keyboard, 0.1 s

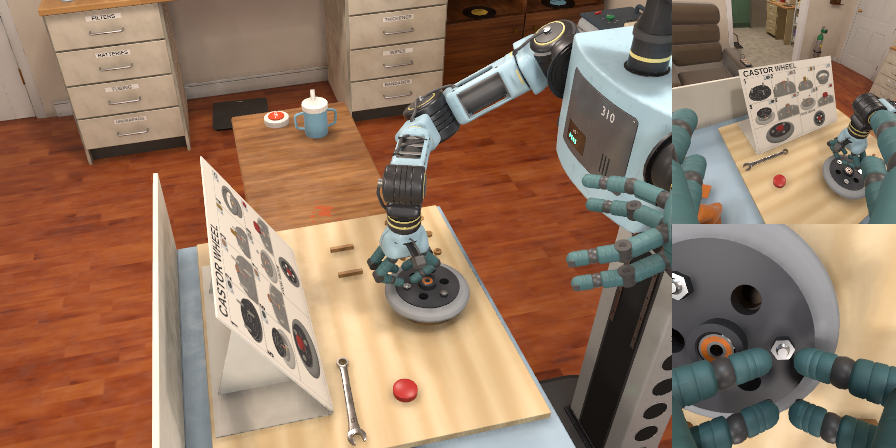R 88 880 943, 1 100 0, -96 1 -27, 11, tips 19 -14 109, 19 13 109, -19 10 108, -19 -11 108. L 267 496 606, -88 28 38, 37 -11 92, 112, tips 19 66 131, 19 -66 131, -19 -66 131, -19 66 131. Base. Camera 942, -3 62 79, 100 4 0

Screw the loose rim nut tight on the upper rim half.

R> a3 s3 q11 middle 0 1 1 ring 0 -1 0
